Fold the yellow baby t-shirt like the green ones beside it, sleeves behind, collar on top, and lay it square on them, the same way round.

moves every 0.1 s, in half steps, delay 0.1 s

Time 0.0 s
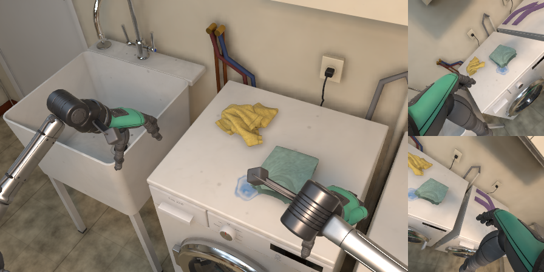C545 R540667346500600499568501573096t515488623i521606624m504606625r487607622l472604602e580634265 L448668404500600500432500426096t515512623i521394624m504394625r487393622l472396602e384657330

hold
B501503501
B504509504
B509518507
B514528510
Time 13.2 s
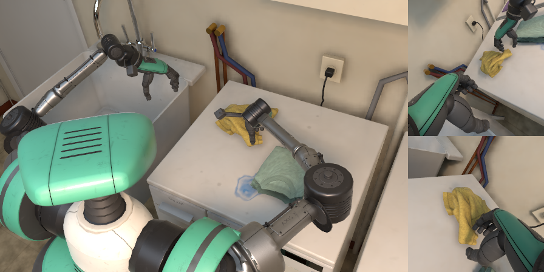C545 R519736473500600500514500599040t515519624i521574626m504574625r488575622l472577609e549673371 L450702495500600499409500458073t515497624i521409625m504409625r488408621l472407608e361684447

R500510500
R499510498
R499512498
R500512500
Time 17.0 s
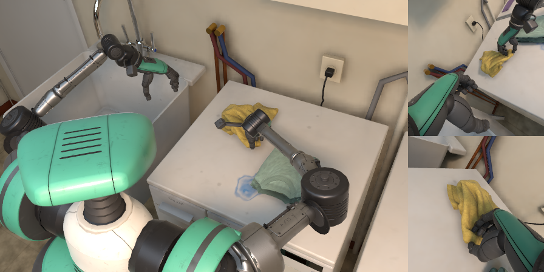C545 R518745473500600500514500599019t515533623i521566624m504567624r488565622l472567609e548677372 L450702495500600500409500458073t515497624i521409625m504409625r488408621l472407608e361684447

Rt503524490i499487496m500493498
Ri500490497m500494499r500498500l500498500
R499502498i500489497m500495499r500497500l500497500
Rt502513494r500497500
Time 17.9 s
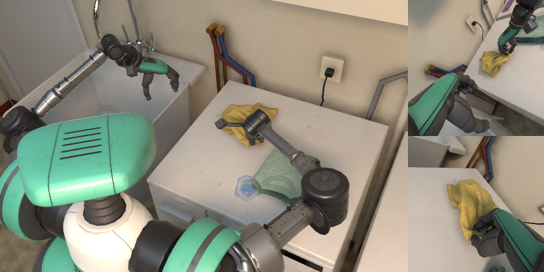C545 R519745473500600500514500599000t517547620i521560625m504557623r488557622l473559609e548677372 L450701495500600500409500458073t515497624i521409625m504409625r488408621l472407608e361684447

Rt502518491i499485494m500495498
Rt502519490i499484494m500494498r500498500
R499504498l500499500
Rt502519490i499483494m501495498
Rt502520490r500499500l500499500
Rm501495498l500499500
Ri500482493r500499500l500498500
Rt502521489m500494498r500499500
Ri499481493
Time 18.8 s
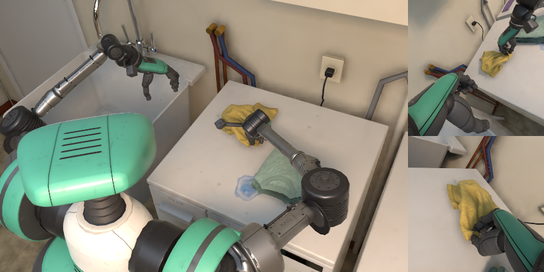C545 R519744473500600500514500599000t517547620i521560625m504556624r488554622l472556609e548677371 L450701495500600500409500458073t515497624i521409625m504409625r488408621l472407608e361684447

Rr500499500
hold
Rm501494497r500499500l500499500
R500500500500500500500i499480492
R500494500t502522488
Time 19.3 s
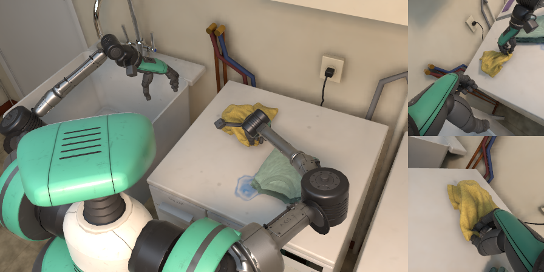C545 R518744473500600500514500599000t517547621i520560625m504555624r488553622l472555609e548677371 L450701495500600500409500458073t515497624i521409625m504409625r488408621l472407608e361684447

R500486500
R497480499
R494476496
R493478492
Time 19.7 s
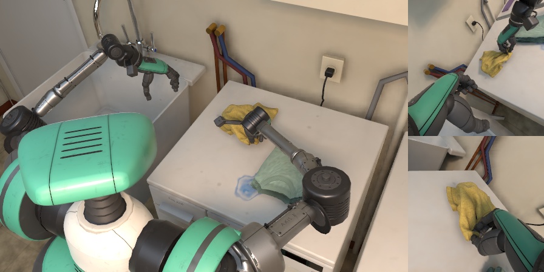C545 R518742473500600500514500599000t516548621i519560626m504555624r488553622l472555609e548676371 L450702495500600499409500458073t515497624i521409625m504409625r488408621l472407608e361684447

R493480492
R489482489
R483484483
R477486475
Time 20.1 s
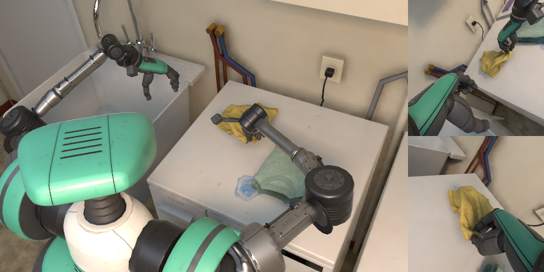C545 R516737471500600501514499599000t516548621i519560626m504555624r488553622l472555609e549674370 L450702495500600499409500458073t515497624i521409625m504409625r488408621l472407608e361684447

R470486467498500501500
R466486462
R463488461
R463492461
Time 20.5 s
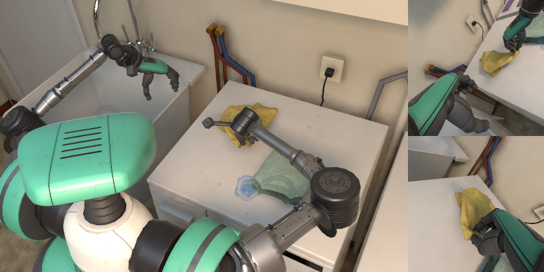C545 R509734462500600500514500599000t516548621i519560626m504555624r488553622l472555609e551672366 L450702495500600499409500458073t515497624i521409625m504409625r488408621l472407608e361684447

R466494462
R469498465498502501500
R472500468498504501500
R473500470500504500500
